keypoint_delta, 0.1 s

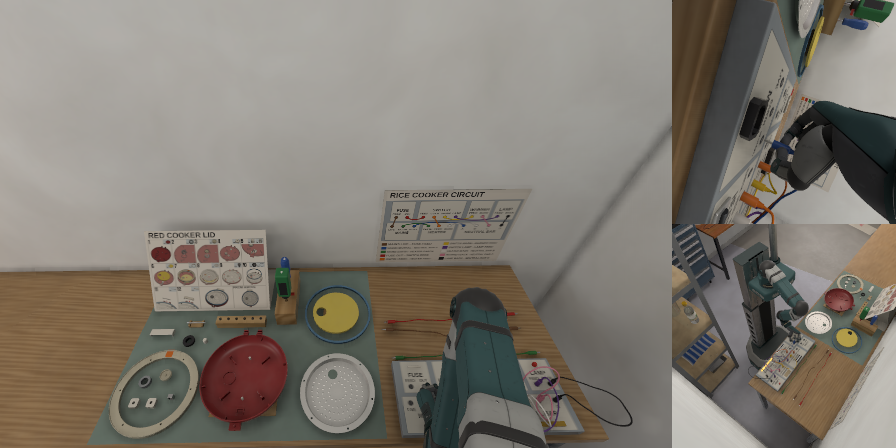R 305 941 336, 73 48 48, -55 0 83, 0, tips 18 36 106, 19 56 109, 7 45 63. Base. Camera 998, 0 66 75, 100 0 0

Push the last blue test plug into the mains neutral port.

R500502499500501500500501500t503520487i505480485m500500500 B500500500
